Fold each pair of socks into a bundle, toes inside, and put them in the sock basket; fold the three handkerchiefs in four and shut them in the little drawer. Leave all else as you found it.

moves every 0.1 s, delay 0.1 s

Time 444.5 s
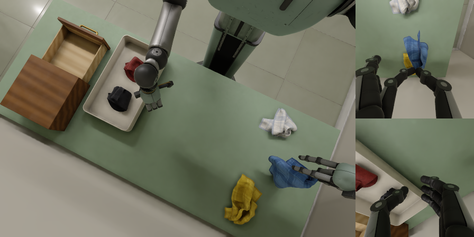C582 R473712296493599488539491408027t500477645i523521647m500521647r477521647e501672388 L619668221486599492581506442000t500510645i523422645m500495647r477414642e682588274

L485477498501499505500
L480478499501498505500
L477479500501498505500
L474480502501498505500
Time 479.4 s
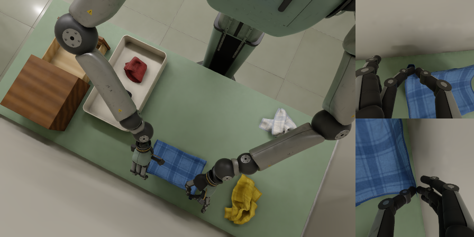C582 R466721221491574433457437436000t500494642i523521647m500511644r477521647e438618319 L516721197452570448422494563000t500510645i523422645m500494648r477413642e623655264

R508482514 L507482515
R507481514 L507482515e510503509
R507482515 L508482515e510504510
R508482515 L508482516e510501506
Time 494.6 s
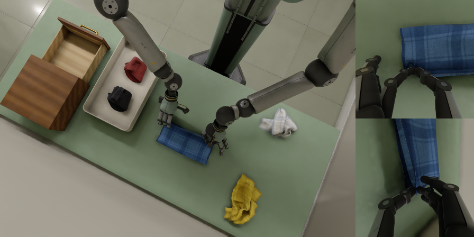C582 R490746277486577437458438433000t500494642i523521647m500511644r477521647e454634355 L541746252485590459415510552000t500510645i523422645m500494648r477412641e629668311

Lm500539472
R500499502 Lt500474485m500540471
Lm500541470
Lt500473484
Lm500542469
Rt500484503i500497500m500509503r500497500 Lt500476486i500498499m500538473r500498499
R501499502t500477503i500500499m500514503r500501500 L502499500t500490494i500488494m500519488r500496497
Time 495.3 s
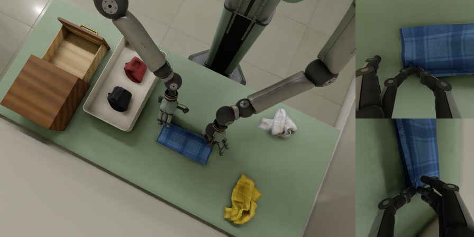C582 R489746277486577437458438433000t500494642i523521647m500511644r477521647e454634355 L541746252485590459415510552000t500510645i523422645m500495648r477412640e629668311

R501498503t500475503i500501500m500516504r500501500 Lt500507499i500482489m500494497r500489491
R502498503t500488501m500507501 L502499500t500513500i500484490m500484499
R503500504t500491502m500500499 L502499500t500515501i500488491m500482500
R503501504t500492502m500497499 L502498500t500510501i500491492m500487501
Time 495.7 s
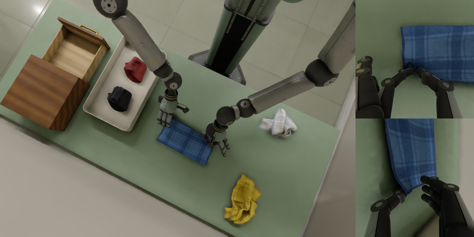C582 R489745277486576437458438434027t500479644i523521646m500524647r477521647e453633355 L541746252485590459415510552006t500514644i523407637m500490645r477407637e629668311

R502501504 L502498500t500504500i500494495m500495500
R502501504t500492502 L502499500m500499500
R502501504 Lm500501500
Rt500492503 L501499500t500498499m500503499r500492494
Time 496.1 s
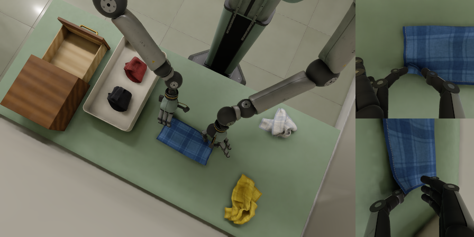C582 R490745278486577437458438434026t500478644i523521647m500521646r477521647e453633355 L542745252485590459415510552027t500523645i523397629m500478646r477405636e630668311

Lt500494499i500503502m500508498r500494495
Rt500492503 Lt500491498i500506505m500513496r500499499
Li500506505m500510497r500505504
Lt500496499i500506505m500504499r500506505
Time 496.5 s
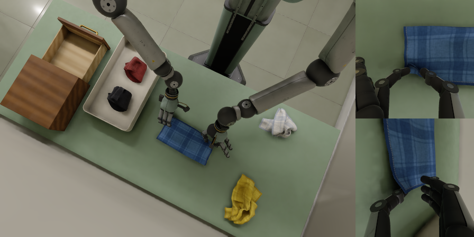C582 R490744278486577437458438434026t500478645i523521647m500521646r477521647e453633356 L542745252485590459415510552016t500519644i523400632m500485644r477402634e630668311

Lt500498500i500506505m500499501
Lt500500501i500507505m500497502r500501500
R503501506t500491502 L503499503t500501501i500502501m500497502r500498498
R504500511 L506499507i500498498m500497502
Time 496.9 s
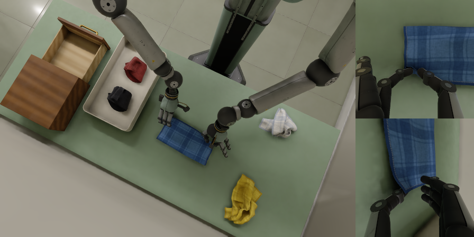C582 R490744278486577437458438434026t500478645i523521647m500521646r477521647e453633356 L542745252485590459415510552009t500515643i523407637m500488644r477409638e630668311

R505498515 L509498510t500501501i500498498r500499499
R506495517e495503512 L512496511i500497498r500499499
R506492518e493504517 L514492509t500505501i500490492m500495501r500491493
R506488516t500497501e492500514 L514488508t500507501m500493501
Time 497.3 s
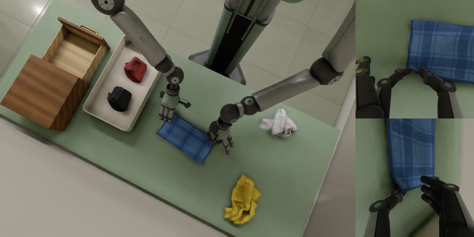C582 R492743283486577437459438433031t500473646i523521647m500521646r477521647e451633359 L546745255485590459415510552013t500516644i523407636m500486646r477407637e635668313

R505485514t500504499 L513484506r500493494
R504484512t500507498 L513482505
R502485510501498501500 L515482503500501499500t500502500e515497503
R500486507502495503500 L516484504500503499500
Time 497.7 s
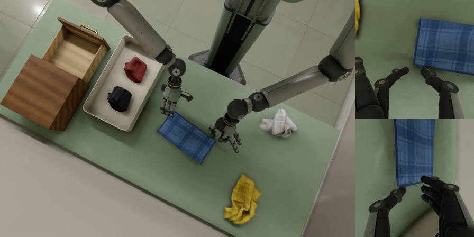C582 R494737290486577437458438433031t500473646i523521647m500521646r477521647e447632364 L551738258485590459415510552025t500522645i523398629m500480647r477398630e642667315

R500487504504492504500 L517485503500505498500
R500488504506490505500 L517487504501507497500
R499488503506489506500e494485496 L518488504501508497500
R499489503506489506500e495485494 L518489504501508497500
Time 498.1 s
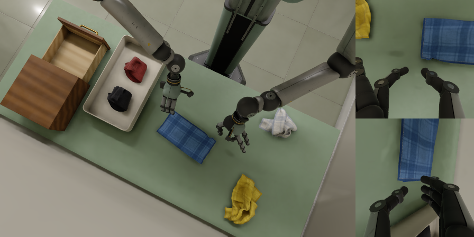C582 R493732292489580440470440426027t500476645i523521647m500521646r477521647e444627365 L558732259485591460419512558026t500523645i523397629m500479647r477398629e649666319

R499489503507489506500 L519489503501508497500
R498489503507489506500 L519489502501508497500
R498490503506489506500 L520490502501508497500
R498491502506489506500 L521491502501508497500
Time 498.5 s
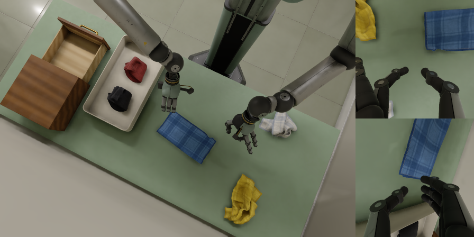C582 R493727293491584447489446417027t500476645i523521647m500521646r477521647e441621363 L567727260484592464428514568026t500523645i523397629m500479647r477398629e652666326

R499491502507488506500 L521492502501507497500e495505518
R499492502507488506500 L522492501501507497500e492505517
R499493501506489506500 L522493501501507497500e489505515
R499494501505490505500 L520495501501507497500e488505512
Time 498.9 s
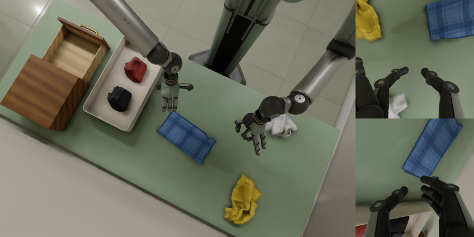C582 R492724294492588453509454412027t500476645i523521647m500521646r477521647e441616360 L576723260484593467437516576026t500523645i523397629m500479647r477398629e651668335

R499495501504493504500 L517497501501506498500e490504508
R499496502504495503500 L513497501501504499500e492503505
R500498501502497502500 L507498501500502499500e494501502
Le496501499
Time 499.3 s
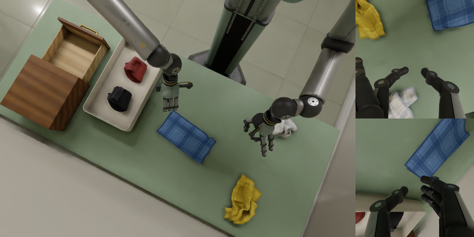C582 R491722294491591458522461411027t500476645i523521647m500521646r477521647e441613357 L583722261484594470444517581026t500523645i523397629m500479647r477398629e648670340

hold
R500499501
hold
hold
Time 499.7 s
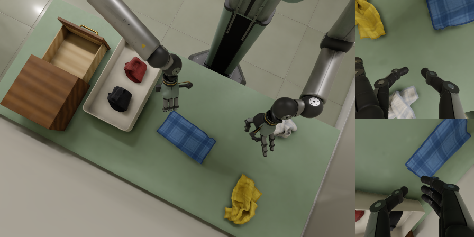C582 R491722294491591459523462411027t500476645i523521647m500521646r477521647e442613357 L584722260484594469445517582026t500523645i523397629m500479647r477398629e648670340

R503499496501498501500t500499500i500502500m500502500r500502500
R506499491503495501500t500495500i500505500m500506500r500505500
R509500485505493501500t500493500i500508500m500508500r500508500e511496479
R511502481505491502500i500506500r500506500e515496474
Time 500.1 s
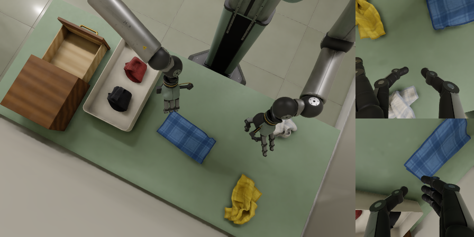C582 R492722292492591460527464411030t500475645i523523647m500523646r477523647e443613354 L584722261484594469445517582026t500523645i523397629m500479647r477398629e648670340

R513503478506490502500
R513504479507489502500
R512505479507488502500
R512506479506489502500
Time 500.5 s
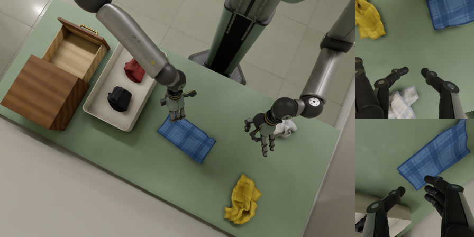C582 R498724283495595468541473413042t500470645i523529647m500529646r477529647e450612343 L584722260484594469445517582026t500523645i523397629m500479647r477398629e648670340

R512507480506489502500
R512508481506489502500
R511508482506489502500e529501477
R511509482507489502500
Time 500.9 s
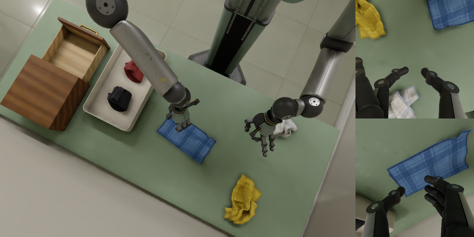C582 R503727274497597477556482419042t500469645i523529647m500529646r477529647e461613333 L584722260484594469445517582026t500523645i523397629m500479647r477398629e648670340

R511509482507489502500
R510510484506489501500
R509512485506490500500
R509514486506491499500
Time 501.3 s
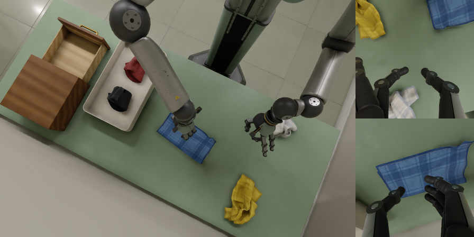C582 R508732266497599487570492429042t500469645i523529647m500529646r477529647e475615324 L584722260484594469445517582026t500523645i523397629m500479647r477398629e648669340

R508514487506492499500
R507515489506493499500
R506513491505494499500
R504508494503496499500
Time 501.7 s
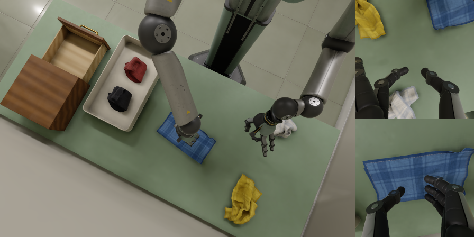C582 R511739260500600496578497437042t500469645i523529647m500529646r477529647e492621319 L584722260484594469445517582026t500523645i523397629m500479647r477398629e648669340

R501503497
hold
hold
hold
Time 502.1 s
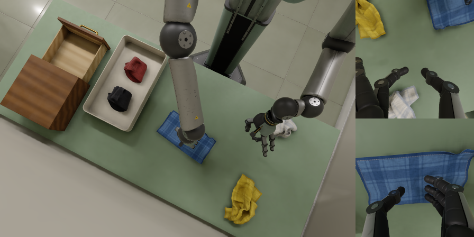C582 R513742258502600500580498440042t500469645i523529647m500529646r477529647e503625318 L584722260484594469445517582026t500523645i523397629m500479647r477398629e648669340

hold
R500498502
R500500502e499501499 L500501501e495505498
R499506502e500507499 L500506501e495510498
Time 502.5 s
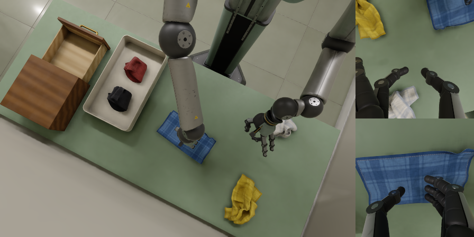C582 R513741258501600499580498440042t500469645i523529647m500529646r477529647e502624318 L584722260484594469445517582026t500523645i523397629m500479647r477398629e648669340

R499511502e501512500 L499511501e496513499
R499509502e502511500 L499509501e497511499
Le497505498
R500499502 L500499502500500500500
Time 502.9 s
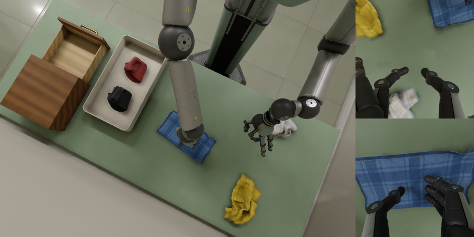C582 R513745258501600499580498440042t500469645i523529647m500529646r477529647e502628318 L584726260484594470445517582026t500523645i523397629m500479647r477398629e647674340

R500498502
hold
L499500501
hold
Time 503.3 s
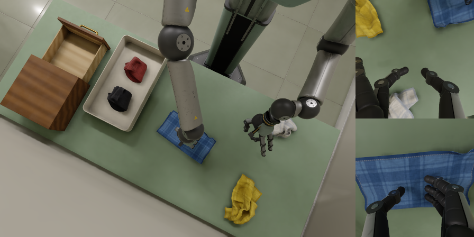C582 R513745258501600499580498440042t500469645i523529647m500529646r477529647e501628318 L584725260484594470445517582026t500523645i523397629m500479647r477398629e647674340

R500501501
R501503501
R502503501
R501503501
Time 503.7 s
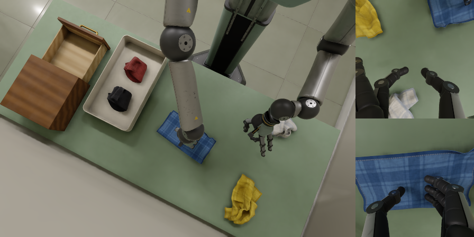C582 R513746258501600499580498440042t500469645i523529647m500529646r477529647e503629318 L584726260484594470445517582026t500523645i523397629m500479647r477398629e647674340

R500503501
R501503501
hold
Rr500501500
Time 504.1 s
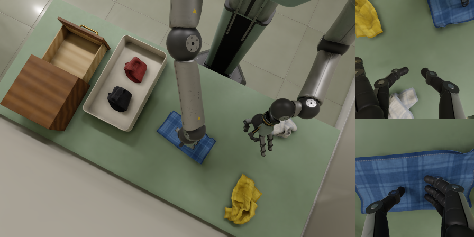C582 R513747257501600499580499440043t500469645i523528646m500529646r477528647e508631319 L584726261484594470445517582026t500523645i523397629m500479647r477398629e647674340

Ri500501500
hold
Rt500502500i500498500m500498500r500498500
Rt500504500i500496500m500496500r500495500
hold
